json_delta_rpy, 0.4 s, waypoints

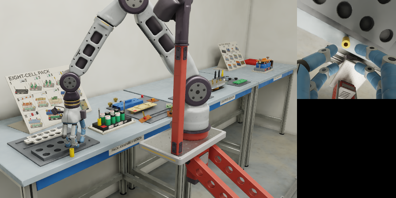R 551 388 928, 0 -1 -100, 50 -86 0, 28, tips 19 -22 147, 18 22 147, -18 22 146, -18 -22 146. Base. Camera -374 989 1430, 64 -72 -29, -74 -67 1

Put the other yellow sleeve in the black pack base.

{"arm": {"position": {"x": -2.7, "y": 0.5, "z": -30.3}, "rotation": {"roll": 0.2, "pitch": 0.0, "yaw": -0.2}, "thumb": {"thumb_x": 0.0, "thumb_y": 1.5, "thumb_z": 0.0}, "index": {"index_x": 0.0, "index_y": -0.4, "index_z": 0.0}, "middle": {"middle_x": 0.0, "middle_y": -0.4, "middle_z": -0.1}, "ring": {"ring_x": 0.0, "ring_y": 0.5, "ring_z": -0.1}}}
